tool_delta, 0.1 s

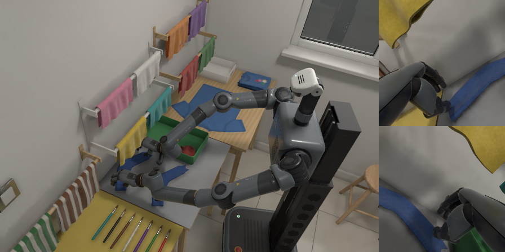R -172 1295 1158, -42 87 27, -74 -50 46, 30, tips 17 24 124, 26 70 125, 6 70 125, -15 70 121. L -257 1296 946, -48 87 14, 84 50 -23, 30, tips 17 -24 123, 26 -70 125, 6 -70 124, -15 -71 121. Base. Camera 1346, 5 68 73, 100 -7 0

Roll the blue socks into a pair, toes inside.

R500499501500500500501t500500500i500500500m500500500r500500500 L501501501500500500501t500500500i500501499m500500500r500501500
